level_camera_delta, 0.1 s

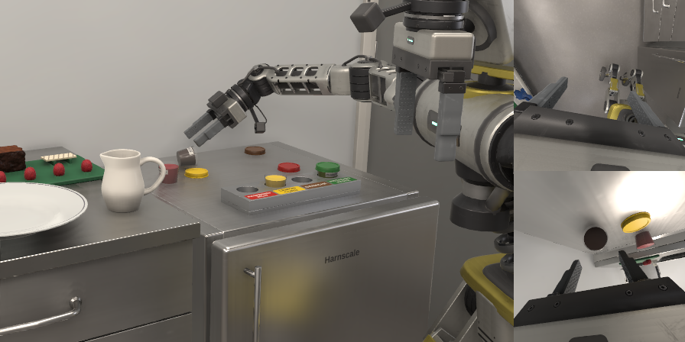R -130 447 1854, -74 61 -28, 36 0 -93, 68. L 192 207 892, 0 100 0, -19 0 98, 110. Base. Camera 516, 1 27 96, 100 -3 0

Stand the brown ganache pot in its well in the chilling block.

R500500499500500500500 L500500500 B500500500
